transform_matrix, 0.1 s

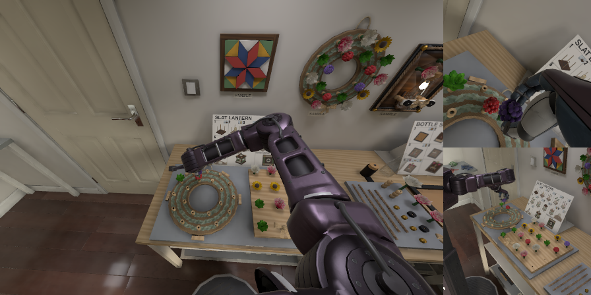R 541 -121 171, 0 0 -100, 91 -42 0, 33, tips 13 17 104, 20 63 105, 6 62 105, -8 35 50, -18 34 44. Base. Head -26 44. Camera 126 -38 711, 65 -31 -70, -44 -90 0
matrix: 0.423 0.906 -0.003 0.541 0.906 -0.423 0.001 -0.121 0.000 -0.003 -1.000 0.171; gripper: 0.033; thumb: 0.013 0.017 0.104; index: 0.020 0.063 0.105; middle: 0.006 0.062 0.105; ring: -0.008 0.035 0.050; little: -0.018 0.034 0.044
base: 0.000 0.000 0.000
head: -0.452 0.768

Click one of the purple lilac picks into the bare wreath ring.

matrix: 0.422 0.907 0.001 0.555 0.907 -0.422 0.003 -0.079 0.003 0.000 -1.000 0.165; gripper: 0.018; thumb: 0.013 0.023 0.103; index: 0.019 0.059 0.104; middle: 0.006 0.059 0.104
